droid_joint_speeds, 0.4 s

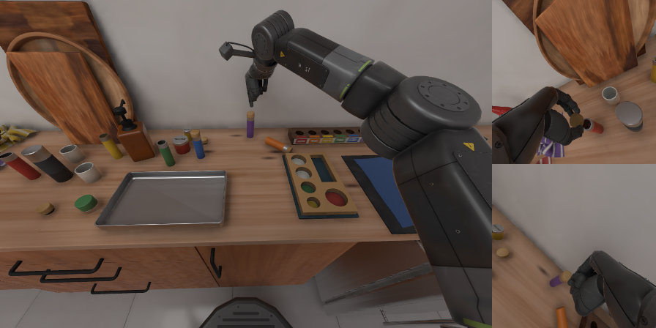R joints 113 7 -87 50 -101 72 -147, 690 -19 161, -1 0 -100, 98 21 -1, 0, tips 21 44 80, 17 48 125, 6 44 74, -10 40 66, -22 39 60. L joints 103 73 -60 50 75 -81 -12, 499 690 150, 0 0 -100, -97 -26 0, 22, tips 15 -27 125, 23 -63 125, 6 -65 126, -10 -42 56, -22 -42 51. Torso joints 205. Base. Head 0 37. Camera 146 3 411, 71 0 -71, 0 -100 0

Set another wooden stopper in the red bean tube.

[0.00, 0.00, 0.00, 0.00, 0.00, 0.00, 0.00, 1.00, 0.000, 0.000, 0.000, 0.000, 0.000, 0.000, 0.000, 0.000, 0.000, 0.000, 0.000, 0.000, 0.000, 0.000, 0.000, -0.03, 0.01, 0.00, 0.01, 0.02, 0.02, 0.01, 0.92, 0.000, 0.000, 0.000, 0.000, 0.000, 0.000, 0.000, 0.000, 0.000, 0.000, 0.000, 0.000, 0.000, 0.000, 0.000, 0.000, 0.000, 0.000, 0.000, 0.00, 0.00]
